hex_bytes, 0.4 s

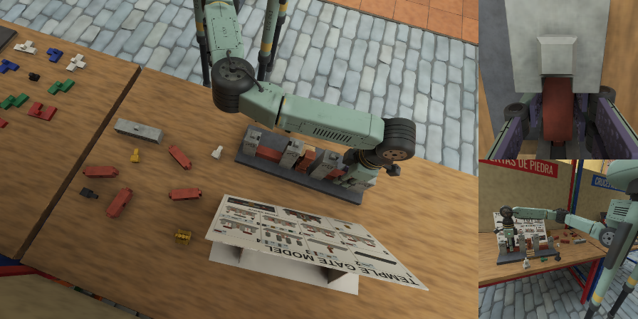R 342 694 226, 0 100 0, -34 0 -94, 27. Base. Camera 761, 4 93 36, 100 -5 0

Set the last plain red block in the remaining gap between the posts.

8018028A2800800800DA4800800800
